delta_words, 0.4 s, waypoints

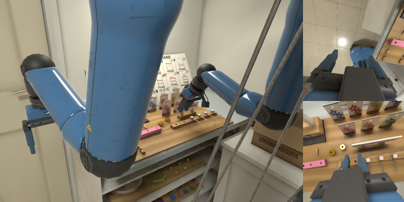R 158 392 896, -29 87 41, 82 1 57, 26. L -287 351 527, 0 100 0, 82 0 57, 94. Base. Camera 483, 1 37 93, 100 -2 0

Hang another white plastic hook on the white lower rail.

R right 53 down 26 away 10 cw 1 L right 0 B500500500
